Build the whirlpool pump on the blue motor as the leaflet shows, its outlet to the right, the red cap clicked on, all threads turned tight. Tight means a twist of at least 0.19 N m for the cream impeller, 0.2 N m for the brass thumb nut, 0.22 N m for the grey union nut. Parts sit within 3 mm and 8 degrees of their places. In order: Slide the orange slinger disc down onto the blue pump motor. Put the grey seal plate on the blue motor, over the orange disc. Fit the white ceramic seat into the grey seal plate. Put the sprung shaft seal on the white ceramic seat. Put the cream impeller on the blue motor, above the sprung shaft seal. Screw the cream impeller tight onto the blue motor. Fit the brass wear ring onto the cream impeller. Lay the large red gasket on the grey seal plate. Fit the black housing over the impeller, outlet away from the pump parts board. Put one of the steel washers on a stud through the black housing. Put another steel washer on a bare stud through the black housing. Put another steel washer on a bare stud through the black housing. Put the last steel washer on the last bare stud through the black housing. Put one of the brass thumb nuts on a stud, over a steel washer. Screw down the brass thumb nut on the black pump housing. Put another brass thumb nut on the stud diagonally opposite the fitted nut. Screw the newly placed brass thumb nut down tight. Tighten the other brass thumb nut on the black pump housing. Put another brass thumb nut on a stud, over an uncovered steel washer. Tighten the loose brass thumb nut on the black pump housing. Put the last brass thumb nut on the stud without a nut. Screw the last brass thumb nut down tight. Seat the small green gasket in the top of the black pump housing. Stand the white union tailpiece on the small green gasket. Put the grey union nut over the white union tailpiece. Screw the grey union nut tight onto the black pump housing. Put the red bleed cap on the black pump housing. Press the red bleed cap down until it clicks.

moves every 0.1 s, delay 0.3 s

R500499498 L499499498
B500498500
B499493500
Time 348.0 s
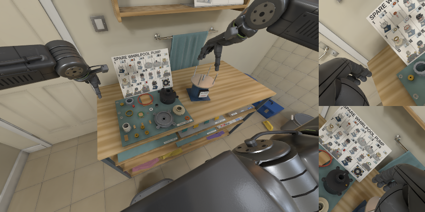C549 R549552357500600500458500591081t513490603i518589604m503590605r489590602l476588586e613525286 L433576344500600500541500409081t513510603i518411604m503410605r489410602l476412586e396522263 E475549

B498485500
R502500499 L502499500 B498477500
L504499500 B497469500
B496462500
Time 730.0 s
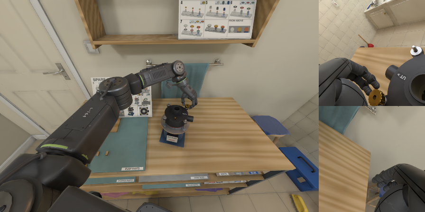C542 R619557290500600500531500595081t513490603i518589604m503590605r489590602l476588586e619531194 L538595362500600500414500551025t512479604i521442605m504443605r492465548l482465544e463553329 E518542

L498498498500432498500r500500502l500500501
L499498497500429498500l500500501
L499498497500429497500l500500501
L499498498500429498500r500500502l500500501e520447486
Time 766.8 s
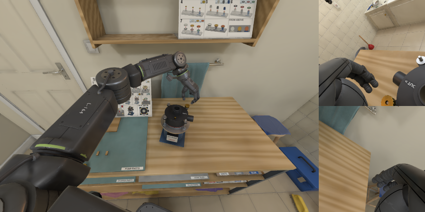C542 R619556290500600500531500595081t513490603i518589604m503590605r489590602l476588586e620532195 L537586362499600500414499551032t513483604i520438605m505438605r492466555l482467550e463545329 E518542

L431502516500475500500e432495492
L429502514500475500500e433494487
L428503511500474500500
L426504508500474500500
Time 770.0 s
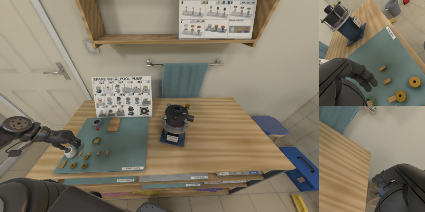C542 R619557290500600500531500595081t513490603i518589604m503590605r489590602l476588586e621532196 L393624314501600501403501477035t513484604i520437605m505437605r492466555l482467550e376559241 E518542

hold
hold
hold
hold
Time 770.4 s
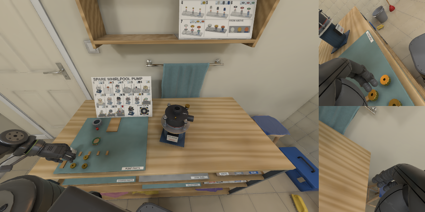C542 R619557290500600500531500595081t513490603i518589604m503590605r489590602l476588586e621532196 L389632304500600501401500487035t513484604i520437605m505437605r492466555l482467550e376556239 E518542

hold
hold
L501500500
L502500500
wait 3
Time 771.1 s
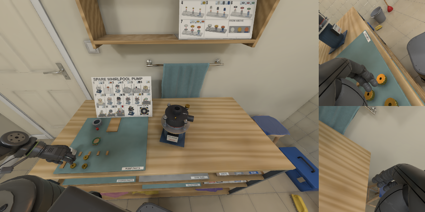C542 R619557290500600500531500595081t513490603i518589604m503590605r489590602l476588586e621532196 L389634303500600501401500488035t513484604i520437605m505437605r492466555l482467550e376556239 E518542

hold
L500510500
L500519500
L500528501499500499500
L499530501
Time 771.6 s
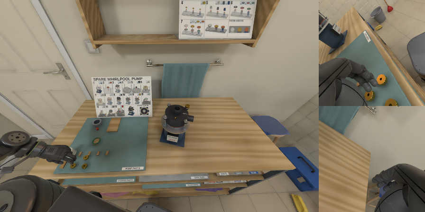C542 R619557290500600500531500595081t513490603i518589604m503590605r489590602l476588586e621532196 L389634303500600501401500488035t513484604i520437605m505437605r492466555l482467550e376556239 E518542

L500527500
L500522499
L500514499
hold
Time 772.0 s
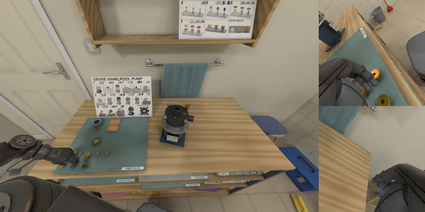C542 R619557290500600500531500595081t513490603i518589604m503590605r489590602l476588586e621532195 L389642304501600500401501488035t513484604i520437605m505437605r492466555l482467550e375559242 E518542

hold
hold
hold
Lt500495500i500504500m500504500
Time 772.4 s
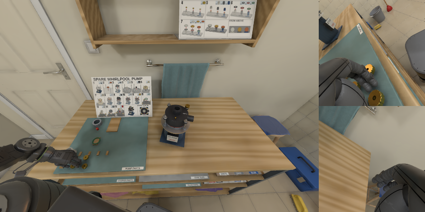C542 R619557290500600500531500595081t513490603i518589604m503590605r489590602l476588586e621532195 L389646304501600500401501488035t513484604i520437605m505437605r492466555l482467550e375560245 E518542

hold
Li500504500
Lt500496500i500504500m500504500
Lt500497500i500504500m500504500
Lt500497500i500504500
Lt500496500i500504500m500504500
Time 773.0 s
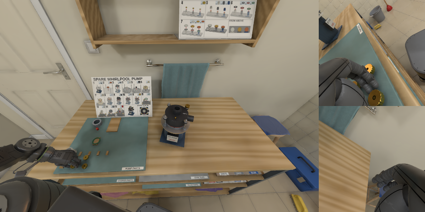C542 R619557290500600500531500595081t513490603i518589604m503590605r489590602l476588586e621532195 L389647304501600500401501488027t513480604i520440605m505440605r492466555l482467550e375560245 E518542

Lt500499500i500504500m500504500
Lt500501500i500501500m500499500
Lt500495498i499501499m500501499l500500499
Lt501488497i499503499m500503499r500500498l500500498
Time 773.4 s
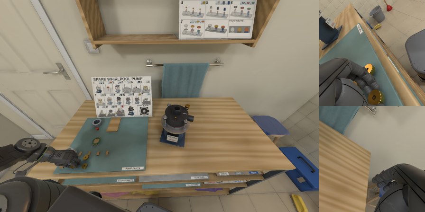C542 R619557290500600500531500595081t513490603i518589604m503590605r489590602l476588586e621532195 L389647304501600500401501488020t513477605i520445605m505444605r492466555l482467550e375560245 E518542

Lt501485496i499505498m500506498
Lt501488497r500500498l501500498
Li499507498m499506498r500500498l501500498
Lr500500498
Lr500500498l500500498
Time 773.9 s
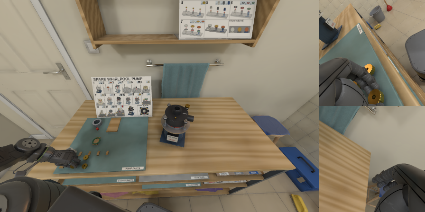C542 R619557290500600500531500595081t513490603i518589604m503590605r489590602l476588586e621532195 L389647304501600500401501488019t513475604i520445605m506444605r492466554l482467549e375560245 E518542

Lm500506498r500500498l500500498
hold
Lt501491498i499505499m500505499r499500498l500500498
L501492502r499500498
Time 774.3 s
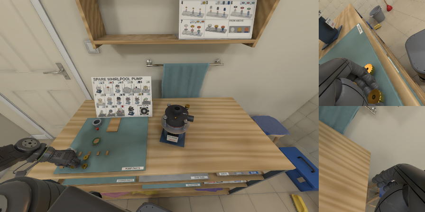C542 R619557290500600500531500595081t513490603i518589604m503590605r489590602l476588586e621532195 L389647304501600500401501488018t513475604i520445605m505445605r492466552l483467547e375560245 E518542

L502479506
L506469519t500490497m500504498r500499498l500499499
L512465536500501500500
L519465551
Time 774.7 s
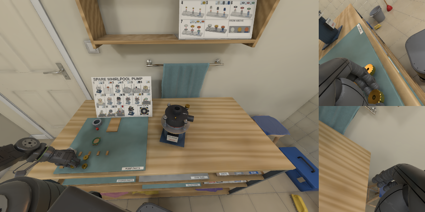C542 R619557290500600500531500595081t513490603i518589604m503590605r489590602l476588586e621532195 L389646304501600500401501488018t513476604i519445605m505445605r492466549l482467544e375560245 E518542

L526467560t500489497i500506499m500505498r500499499l500499499
L532469562
L537469561r500499499
L543469558501499500500t501489497i499506498m500506498
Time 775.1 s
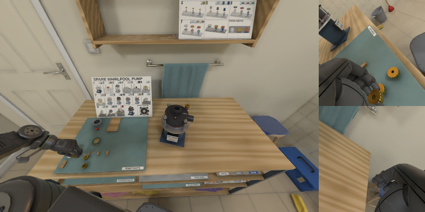C542 R619557290500600500531500595081t513490603i518589604m503590605r489590602l476588586e621532196 L393635315500600500401500489018t512476604i519445605m505445605r492465548l482466543e375558249 E518542

L547469555501497500500
L552470551501495500500
L555471546501494500500
L559471541501493500500
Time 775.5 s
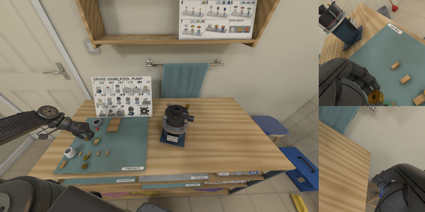C542 R619557290500600500531500595081t513490603i518589604m503590605r489590602l476588586e621532195 L404626333500600499401500489018t512476604i520446605m505445605r492464547l482465543e375557263 E518542

L562471537501491500500
L565471532501489499500
L568471527501488499500
L570471521501486499500
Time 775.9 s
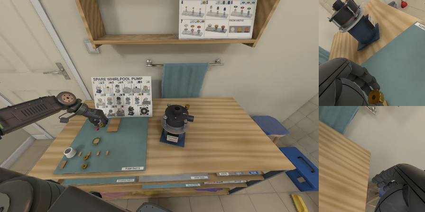C542 R619557290500600500531500595081t513490603i518589604m503590605r489590602l476588586e621532195 L421617348500600500401500483018t512476604i520446605m505445605r492464547l482465543e378556277 E518542

L572470516501484499500
Re500500501 L572470510501482499500e518490531
L573471504501481499500e520486531
L573471499501480500500e522483532
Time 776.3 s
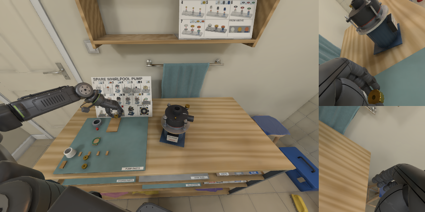C542 R619557290500600500531500595081t513490603i518589604m503590605r489590602l476588586e620532195 L441609357500600500405500470018t512476604i520446605m505445605r492464547l482465543e382555287 E518542

L573471494501478500500
L573471489501477499500
L572471484501475499500
L571472479501475499500
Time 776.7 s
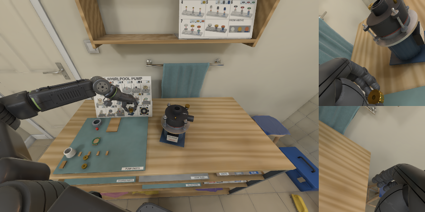C542 R619557290500600500531500595081t513490603i518589604m503590605r489590602l476588586e620531195 L464600359499600500412499452018t512476604i520446605m505445605r492464547l482465543e388551297 E518542

L568472475501474499500
L564473473501474498500e551473535
L557475472501476498500e551472530
L547483475501479498500
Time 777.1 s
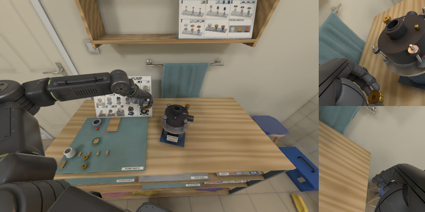C542 R619557290500600500531500595081t513490603i518589604m503590605r489590602l476588586e620531195 L486592354499600500427499431018t512476604i520446605m505445605r492464547l482465543e398545308 E518542

L535495479500484499500
L522503486500490499500
L511505492
hold
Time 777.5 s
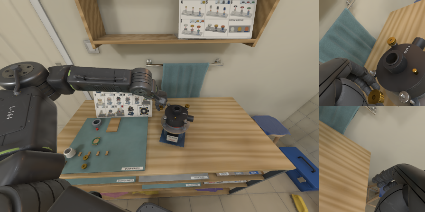C542 R619557290500600500531500595081t513490603i518589604m503590605r489590602l476588586e620531195 L503585346500600501447501415018t512476604i520446605m505445605r492464547l482465543e413537318 E518542

L500501498500499500500
hold
hold
hold
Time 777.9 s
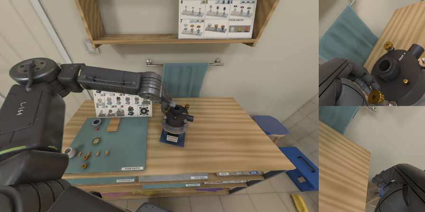C542 R619557290500600500531500595081t513490603i518589604m503590605r489590602l476588586e620531195 L507586344500600501452501412018t512476604i520446605m505445605r492464547l482465543e419535321 E518542

L499500499
L499502499
L499505498
L499506498
L499507498
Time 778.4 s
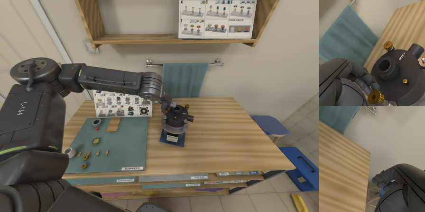C542 R619557290500600500531500595081t513490603i518589604m503590605r489590602l476588586e620532195 L507586344500600501453501412018t512476604i520446605m505445605r492464547l482465543e420535321 E518542

L499506498
L499507499
L499507499499500500500t502489497i499507498
L499507499
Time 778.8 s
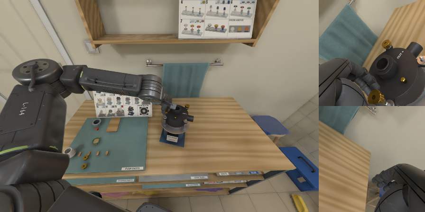C542 R619557290500600500531500595081t513490603i518589604m503590605r489590602l476588586e620532195 L507588343500600501452500412018t512476604i520446605m505445605r492464547l482465543e420536321 E518542

L499507498
L499506498t501493499i499505499m501504499
hold
L499503499t501492498
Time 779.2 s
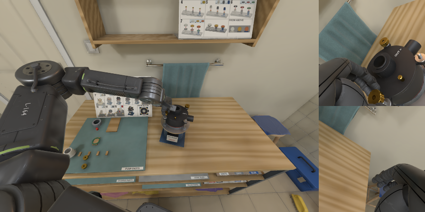C542 R619557290500600500531500595081t513490603i518589604m503590605r489590602l476588586e620532195 L507591343500600500452500412018t513476604i520446605m505445605r492464547l482465543e420537322 E518542

L498502500i499504499
L498502500
L498502500
L499502499
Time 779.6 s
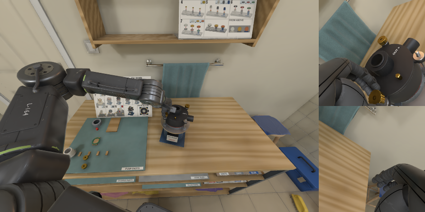C542 R619557290500600500531500595081t513490603i518589604m503590605r489590602l476588586e620532195 L507592343500600500452500412019t513477605i520446605m506445605r492464547l482465543e420538322 E518542

L499502499
L499502499
L499503499
L499503499t500491497i499505498m500504498
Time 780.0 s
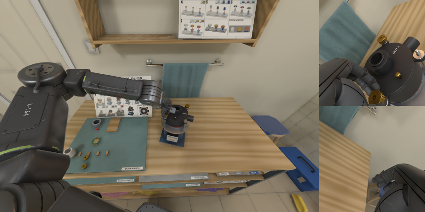C542 R619557290500600500531500595081t513490603i518589604m503590605r489590602l476588586e620532195 L507593343500600500452500412019t513477604i520446605m506445605r492464547l482465543e420539322 E518542

L499503499t501489497i499506498
L499503499t501488497m500506498
L499502499
hold
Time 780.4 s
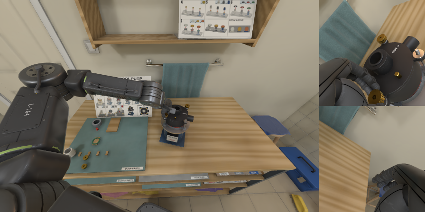C542 R619557290500600500531500595081t513490603i518589604m503590605r489590602l476588586e620532195 L507594343500600500452500412019t513476604i520445605m506445605r492464547l482465543e420539322 E518542

hold
hold
hold
L499499498500511500500
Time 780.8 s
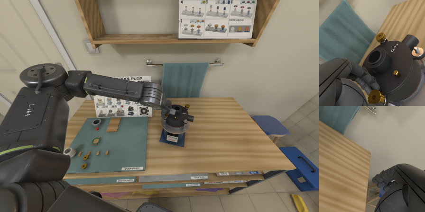C542 R619557290500600500531500595081t513490603i518589604m503590605r489590602l476588586e620532195 L507595343500600499452500412018t512476604i520445605m506445605r492464547l482465543e420540322 E518542

L499499498500524500500e487502494
L499499498500540500500
L499499498500551500500
L498499498500558499500
L498499498500561499500
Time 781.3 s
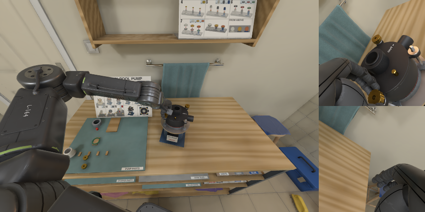C542 R619557290500600500531500595081t513490603i518589604m503590605r489590602l476588586e620532195 L507595343499600499441499419018t513476604i520445605m506445605r492464547l482465543e419540322 E518542

L498499499500563498500
L498499499500563498500
L499499499499564498500t502490497i499507498m499508497e519518512
L499499498499564498500
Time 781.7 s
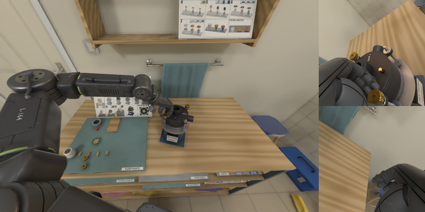C542 R619557290500600500531500595081t513490603i518589604m503590605r489590602l476588586e620532195 L507595343498600499406498466018t512475604i520445605m506444605r492464547l482465543e413542319 E518542

L499499498499564498500
L499499498499561498500e541505517
L499499498499545498500
L499499498500527499500
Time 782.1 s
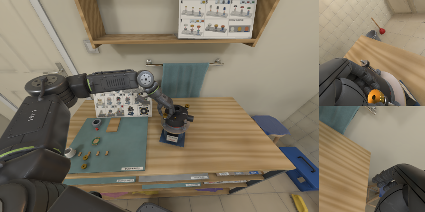C542 R619557290500600500531500595081t513490603i518589604m503590605r489590602l476588586e620532195 L507595343498600500405498531018t513475604i520445605m505445605r492464547l482465543e417547322 E518542

hold
Lt501488497m501505498
hold
L498499499
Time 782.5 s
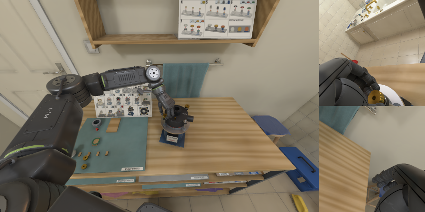C542 R619557290500600500531500595081t513490603i518589604m503590605r489590602l476588586e620532194 L507595343500600499429500571018t513477604i520447605m505446605r492464547l482465543e427549326 E518542

L499499499500500500500
hold
hold
hold
L499499499500500500500t500487496i499504499
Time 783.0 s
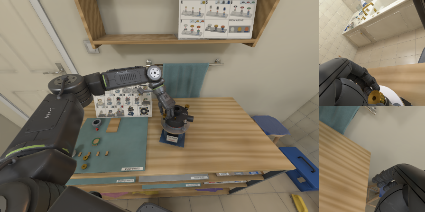C542 R619557290500600500531500595081t513490603i518589604m503590605r489590602l476588586e620532194 L507595343500600500431500572018t513477604i520447605m505446605r492464547l482465543e428549326 E518542

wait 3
Lt500488497m500505498
Lt500494499i500502499m500502499
Lt500501500i500499500m500499500
hold
Lt500501500i500498500m500498500
Lt500501500
hold
L499500499501491500500
L498500499501477500500
L498500499501459500500
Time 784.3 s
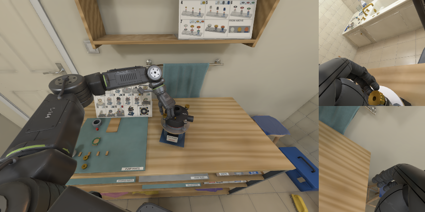C542 R619557290500600500531500595081t513490603i518589604m503590605r489590602l476588586e620532195 L507595343500600499431501573023t513479605i520444605m505443605r492464547l482465543e428549327 E518542

L498499499500443500500e463488484
L499499499500433500500i500499500r500500501l500500501
L499499499500428499500m500499500r500502503
L500498498501427498500e480470485
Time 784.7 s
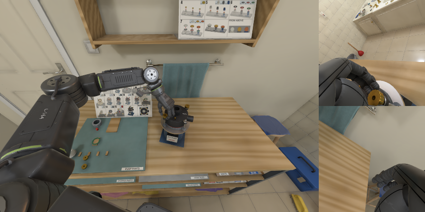C542 R619557290500600500531500595081t513490603i518589604m503590605r489590602l476588586e620532195 L507595343499600500415499553023t513479605i520444605m505443605r492464547l482465543e424549325 E518542

L500498498501427498500l500500501
L501498498501427497500r500500502
L501498499501426497500l500500501e521482506
L501498500502424498500m500501500l500500501
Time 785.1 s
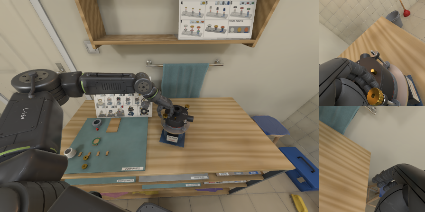C542 R619557290500600500531500595081t513490603i518589604m503590605r489590602l476588586e620532195 L507596343497600500402497481025t513479605i520442605m505442605r492466549l481465544e414543320 E518542

L501497501503423499500m500502500l500500501e553471514
L500498501503422500500e570453509
L499498501503422500500m500502500e584438499
L498497501503432501500e580441491
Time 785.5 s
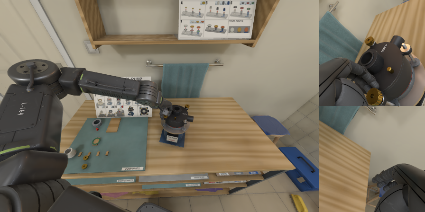C542 R619557290500600500531500595081t513490603i518589604m503590605r489590602l476588586e620532195 L507596343499600497444497417025t513479605i520442605m505441605r492466551l481465545e418536321 E518542

L497496501503453502500
Lm500503499
L497498500502489501500
hold
